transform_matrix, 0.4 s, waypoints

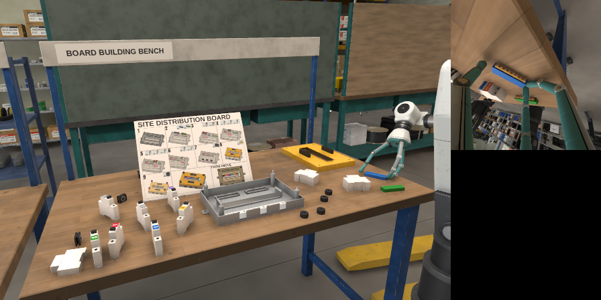R 363 -381 15, -16 62 -77, -97 -25 0, 65, tips 0 -102 198, 6 3 200, -6 3 200. Base. Camera -191 760 497, 79 -53 -30, -57 -82 -3
matrix: 0.191 -0.968 -0.161 0.363 -0.741 -0.250 0.623 -0.381 -0.644 0.000 -0.765 0.015; gripper: 0.065; thumb: 0.000 -0.102 0.198; index: 0.006 0.003 0.200; middle: -0.006 0.003 0.200
base: 0.000 0.000 0.000

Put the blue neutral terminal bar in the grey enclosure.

matrix: 0.191 -0.968 -0.160 0.364 -0.742 -0.250 0.622 -0.382 -0.643 0.000 -0.766 0.013; gripper: 0.059; thumb: 0.000 -0.095 0.200; index: 0.005 0.003 0.200; middle: -0.003 0.001 0.198
